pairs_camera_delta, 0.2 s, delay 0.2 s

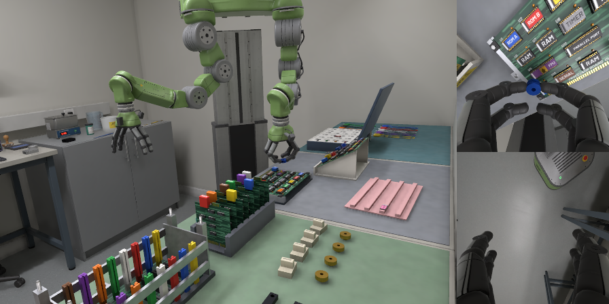R -376 -10 1244, 6 96 26, 92 4 -39, 126, tips 18 -74 147, 18 74 147, -18 74 147, -18 -74 147. L 205 34 1226, 8 91 39, -95 19 -25, 17, tips 18 17 131, 18 -16 131, -18 -14 130, -18 14 130. Base. Camera 425, -6 -96 -26

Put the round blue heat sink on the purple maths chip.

R: position x=+0 y=+0 z=+0 middle middle_x=+0 middle_y=+0 middle_z=+0 | L: position x=-5 y=+14 z=-15 rotation rx=+3.0 ry=+18.6 rz=+8.5 grip=-3 thumb thumb_x=+0 thumb_y=-1 thumb_z=-1 index index_x=+0 index_y=+2 index_z=-1 middle middle_x=+0 middle_y=+0 middle_z=+0 ring ring_x=+0 ring_y=+0 ring_z=+0 | base forward=+0 left=+0 turn_left=+0.0
